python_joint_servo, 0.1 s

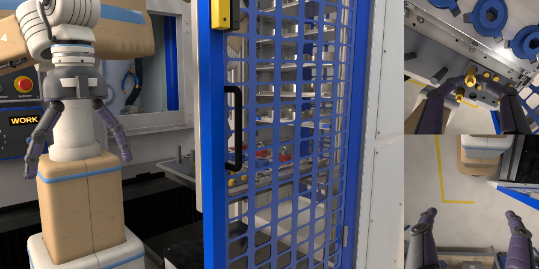R joints 21 -7 -43 93 24 -115 -69, 340 -65 183, 0 0 -100, 0 100 0, 126, tips 0 -74 146, 0 74 147. L joints -28 88 -55 123 -9 -35 -55, 42 444 89, 0 0 -100, 86 52 0, 15, tips 0 14 145, 0 -17 146. Torso joints 736. Base. Camera 833 -186 304, -80 58 -17, 59 81 -2
right.servo_j([0.370, -0.114, -0.757, 1.631, 0.417, -2.013, -1.205])
right.gripper.move(0.126)
right.move_thumb(0.000, -0.074, 0.146)
right.move_index(0.000, 0.074, 0.147)
left.servo_j([-0.489, 1.538, -0.955, 2.151, -0.156, -0.609, -0.959])
left.gripper.move(0.015)
left.move_thumb(0.000, 0.014, 0.145)
left.move_index(0.000, -0.017, 0.146)
torso.move(0.736)
base.move(0.000, 0.000, 0.000)

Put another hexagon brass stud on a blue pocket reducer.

right.servo_j([0.370, -0.113, -0.757, 1.632, 0.417, -2.013, -1.205])
left.servo_j([-0.543, 1.658, -1.013, 2.051, -0.015, -0.411, -0.986])
left.gripper.move(0.001)
left.move_thumb(0.000, -0.015, 0.128)
left.move_index(0.000, 0.026, 0.118)
